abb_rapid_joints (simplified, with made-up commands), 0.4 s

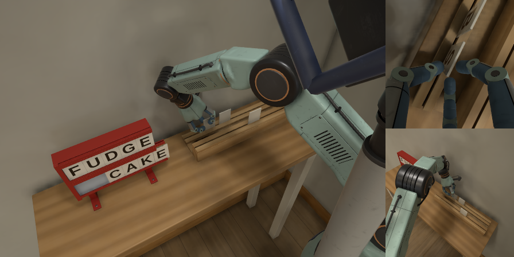R joints -37 44 72 -30 72 -143, 505 263 64, 11 -44 -89, -97 -23 0, 20, tips 0 -18 146, 16 9 146, -15 9 146. Torso joints 283. Base. Camera -154 444 765, 67 -14 -73, -25 -97 -5
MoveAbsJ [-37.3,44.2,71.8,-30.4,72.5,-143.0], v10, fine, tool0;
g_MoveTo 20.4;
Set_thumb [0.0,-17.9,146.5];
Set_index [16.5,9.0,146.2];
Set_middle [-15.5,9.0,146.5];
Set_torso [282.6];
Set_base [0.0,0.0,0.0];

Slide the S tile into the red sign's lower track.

MoveAbsJ [-36.3,45.4,73.0,-31.0,69.8,-142.5], v60, fine, tool0;
g_MoveTo 6.5;
Set_thumb [0.0,-9.8,146.5];
Set_index [10.4,5.8,146.2];
Set_middle [-9.1,5.3,146.5];
Set_base [0.0,0.1,0.0];
